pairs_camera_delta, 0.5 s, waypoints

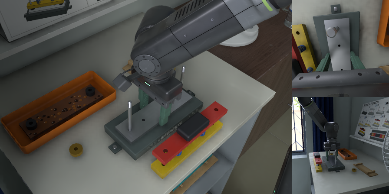R 18 35 709, -3 68 73, -68 -55 49, 56. Camera 576, 3 -69 -73

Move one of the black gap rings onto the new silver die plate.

position x=+0 y=-8 z=-8 rotation rx=+0.1 ry=+0.1 rz=+0.0 grip=-14
